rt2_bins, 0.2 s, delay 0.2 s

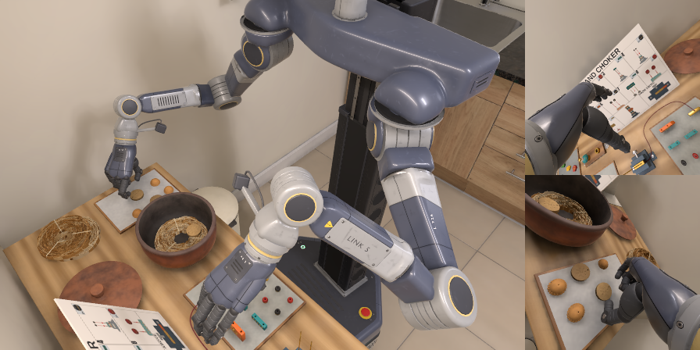R 476 -332 838, 0 1 -100, 73 68 0, 30, tips 16 16 107, 16 78 108, 6 44 74, -10 40 66, -21 40 59. L 492 251 1075, 0 0 -100, -100 0 0, 96, tips 15 12 123, 21 -106 124, 4 -106 125, -13 -107 122, -28 -104 102. Base. Camera 635 554 1713, -40 -58 -71, -81 58 -1

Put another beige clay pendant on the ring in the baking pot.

0 127 128 121 128 128 128 175 128 128 128 128 129 128 128 128 128 128 128 128 128 128 128 128 128 128 128 128 128 0 128 128 128 128 128 128 128 128 128 128 128 128 128 128 128 128 128 128
